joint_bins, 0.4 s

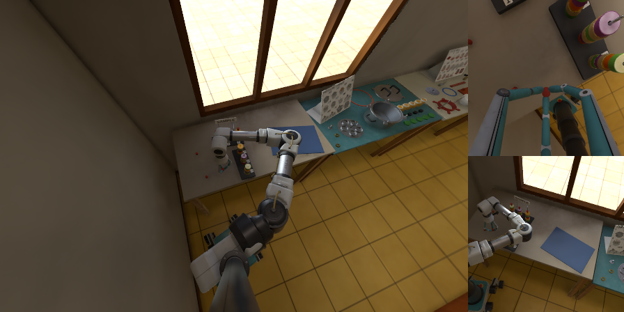R joints 79 59 -84 113 -97 88 40, 433 -215 128, 1 0 -100, -98 -22 -1, 13, tips 0 -12 198, 12 6 199, -12 7 199. Torso joints 447. Base. Camera 35 -45 1094, 40 -26 -88, -55 -83 0

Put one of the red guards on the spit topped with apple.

129 177 140 144 140 134 95 0 128 128 128 128 128 128 128 128 128 130 128 128 128
